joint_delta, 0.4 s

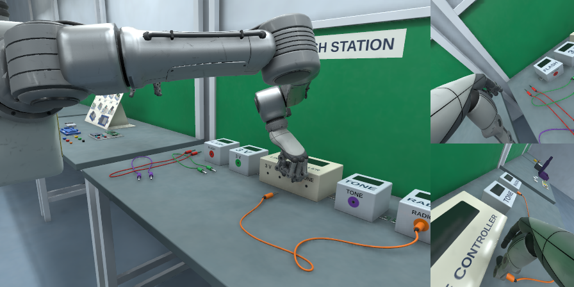R joints 87 48 -96 72 -97 86 -42, 690 -250 58, 8 20 -98, -6 -98 -21, 9, tips 17 33 122, 18 69 124, 7 47 80, -11 44 71. L joints 34 74 -9 128 66 -92 48, 577 391 270, 0 0 -100, -100 0 0, 104, tips 9 10 133, 25 -112 135, 7 -113 135, -11 -113 131. Torso joints 670. Base. Camera -13 -731 376, 63 73 -25, 76 -65 0

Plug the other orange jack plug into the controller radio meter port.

R534497471625483581618499t500500500i500499501m500500500r500500500 L501499498499499500500500 B500500500
